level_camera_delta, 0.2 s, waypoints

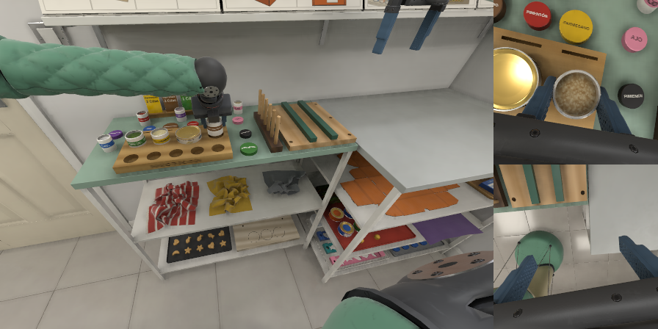R 357 90 517, 0 100 0, 94 0 34, 110. L -111 328 576, -9 87 49, 98 0 20, 53. Base. Camera 399, 0 67 74, 100 0 0

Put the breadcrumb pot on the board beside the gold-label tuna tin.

R500500500 L500506501500500501492 B500500500
